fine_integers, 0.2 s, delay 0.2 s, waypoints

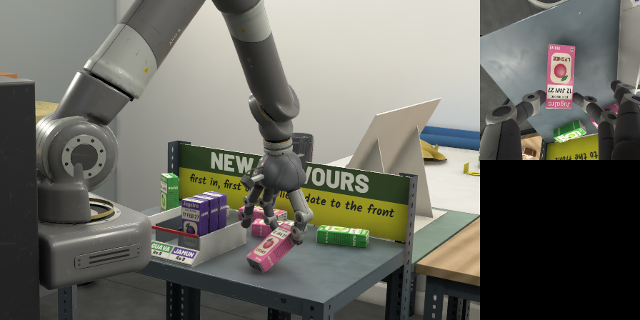R 595 77 83, 19 3 -98, 4 100 4, 46, tips 0 -38 176, 30 100 174, 0 32 178, -30 99 174. Base. Camera -526 -1129 560, 62 76 -20, 78 -63 3
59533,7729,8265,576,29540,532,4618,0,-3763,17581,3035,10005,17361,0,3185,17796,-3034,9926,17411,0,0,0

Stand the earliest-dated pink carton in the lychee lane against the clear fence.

56864,7954,11452,759,31672,410,3261,0,-3178,17484,3034,10077,17353,0,2273,17622,-3034,9912,17422,-15,0,0
